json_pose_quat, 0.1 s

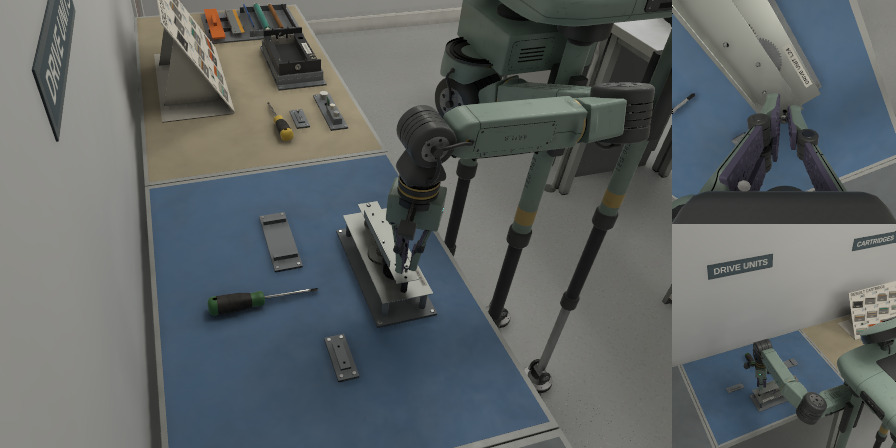R 497 355 122, 0 0 -100, -83 56 0, 8. Base. Camera 831 999 814, -23 -72 -66, -96 28 2
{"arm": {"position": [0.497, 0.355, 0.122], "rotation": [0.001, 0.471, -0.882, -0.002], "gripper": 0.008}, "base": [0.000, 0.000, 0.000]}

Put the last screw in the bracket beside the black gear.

{"arm": {"position": [0.498, 0.356, 0.117], "rotation": [0.000, 0.474, -0.881, -0.001], "gripper": 0.000}}
